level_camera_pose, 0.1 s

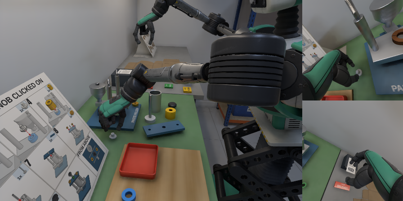R -30 151 927, 0 100 0, -96 0 27, 42, tips 15 18 124, 24 75 125, 6 76 125, -10 40 66, -22 39 59. L -130 376 520, -4 100 -1, 98 4 19, 16, tips 15 -25 124, 16 -67 125, 6 -45 66, -10 -43 58, -22 -41 53. Base. Camera 422, 1 46 89, 100 -2 0
R492538482500600500404500527042t500500500i500500500m500500500r500500500l500500500 L468594380496600499598504519016t500500500i500500500m500500500r500500500l500500500 B500500500

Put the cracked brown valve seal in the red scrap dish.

R493538482500600501404500527042r500501500l500501499 L467582382496600499598504520029t500508500i500490500m500501506r500503505l501501505
